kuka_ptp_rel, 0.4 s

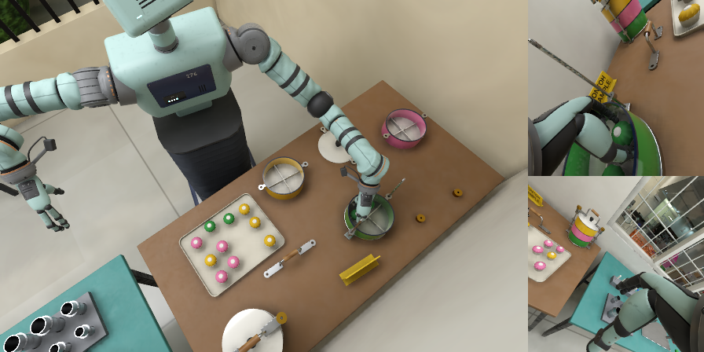R joints -32 92 66 129 117 -91 62, 367 -389 334, 0 0 -100, 100 0 0, 81, tips 13 -10 103, 18 89 104, 3 90 105. L joints 37 40 0 69 78 -81 -7, 601 387 45, 0 0 -100, -90 43 0, 29, tips 12 -11 105, 13 -68 106, 6 -37 60. Torso joints 221. Base. Camera 794 34 1020, -41 11 -90, 36 93 -6

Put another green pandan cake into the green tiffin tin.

R: PTP_REL {A1 0.00, A2 -0.06, A3 0.04, A4 0.03, A5 0.02, A6 -0.04, A7 0.00}
L: PTP_REL {A1 -0.02, A2 3.12, A3 -0.18, A4 8.44, A5 4.33, A6 -7.21, A7 10.00}
L: GRIP(29.5)
L: SET_middle({middle_x 0.0, middle_y 0.3, middle_z 1.0})
